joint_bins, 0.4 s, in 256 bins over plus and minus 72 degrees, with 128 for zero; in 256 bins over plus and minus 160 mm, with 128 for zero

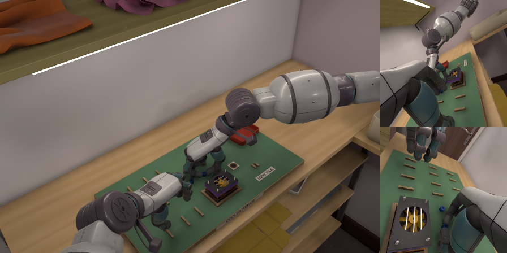R joints 78 38 -77 99 65 -50 -1, 685 -5 18, -1 0 -100, 50 86 0, 0, tips 24 42 133, 27 71 135, 9 54 84. L joints 52 63 -49 114 101 -41 -46, 592 172 98, 12 -32 -94, -32 88 -34, 62, tips 21 -17 153, 34 -98 154, 9 -99 154. Torso joints 503. Base. Camera 135 471 799, 61 -48 -63, -64 -77 -3

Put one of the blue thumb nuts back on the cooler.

134 130 129 133 132 123 131 0 128 128 128 128 128 128 128 129 126 128 128 128 128 128 128 128 132 128 128 128 128 128 128 128 128 128 127 128 128 128
